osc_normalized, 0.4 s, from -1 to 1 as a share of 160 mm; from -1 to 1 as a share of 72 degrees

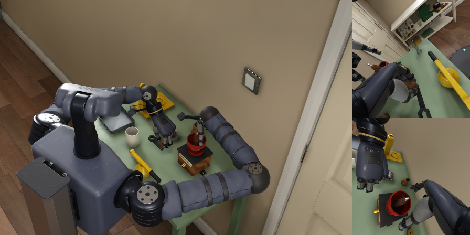R 564 -74 191, 0 0 -100, 81 59 0, 96, tips 15 -9 124, 24 102 126, 6 103 125, -10 40 66, -21 39 60. L 484 59 102, 0 -1 -100, 15 99 -1, 13, tips 15 -32 124, 24 -60 125, 6 -59 125, -11 -42 56, -22 -42 51. Base. Camera -521 -722 1449, 59 42 -68, 62 -78 5

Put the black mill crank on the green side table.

[-0.031, 0.075, -0.112, -0.001, 0.003, -0.057, -1.00, 0.000, 0.016, -0.001, 0.000, -0.007, -0.001, 0.000, -0.015, -0.003, 0.000, 0.000, 0.000, 0.000, 0.000, 0.000, -0.018, 0.041, -0.364, 0.000, 0.003, -0.002, 1.00, 0.000, 0.014, 0.009, 0.002, -0.008, 0.006, 0.001, -0.007, 0.004, 0.000, 0.000, 0.000, 0.000, 0.000, 0.000, 0.000, 0.000, 0.000]
